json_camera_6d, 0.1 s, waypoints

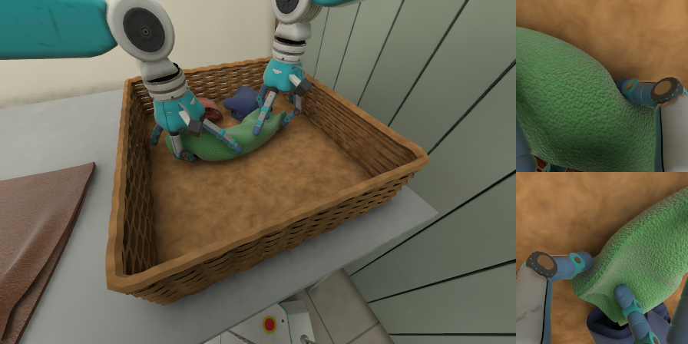R 44 -130 444, -10 70 71, -86 -42 29, 32, tips 0 -21 123, 96 0 109, 0 25 124, -96 0 109. L -133 -49 395, 7 63 77, -18 77 -61, 39, tips 0 24 123, 95 0 109, 0 -29 121, -96 0 109. Base. Head -6 49. Camera 291, 0 -66 -75
{"right": {"position": [0.044, -0.130, 0.444], "rotation": [-0.501, 0.581, -0.641, -0.860, -0.419, 0.292], "gripper": 0.032, "thumb": [0.000, -0.021, 0.123], "index": [0.096, 0.000, 0.109], "middle": [0.000, 0.025, 0.124], "ring": [-0.096, 0.000, 0.109]}, "left": {"position": [-0.133, -0.049, 0.395], "rotation": [0.981, 0.097, -0.166, -0.180, 0.769, -0.613], "gripper": 0.039, "thumb": [0.000, 0.024, 0.123], "index": [0.095, 0.000, 0.109], "middle": [0.000, -0.029, 0.121], "ring": [-0.096, 0.000, 0.109]}, "base": [0.000, 0.000, 0.000], "head": [-0.102, 0.848]}

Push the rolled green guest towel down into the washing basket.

{"right": {"position": [0.041, -0.131, 0.444], "rotation": [-0.492, 0.584, -0.646, -0.864, -0.418, 0.280], "gripper": 0.038, "thumb": [0.000, -0.024, 0.123], "index": [0.097, 0.000, 0.109], "middle": [0.000, 0.028, 0.124], "ring": [-0.096, 0.000, 0.109]}, "left": {"position": [-0.133, -0.048, 0.394], "rotation": [0.982, 0.087, -0.169, -0.173, 0.773, -0.611], "gripper": 0.051, "thumb": [0.000, 0.032, 0.123], "index": [0.096, 0.000, 0.109], "middle": [0.000, -0.033, 0.123], "ring": [-0.096, 0.000, 0.109]}, "base": [0.000, 0.000, 0.001], "head": [-0.103, 0.843]}
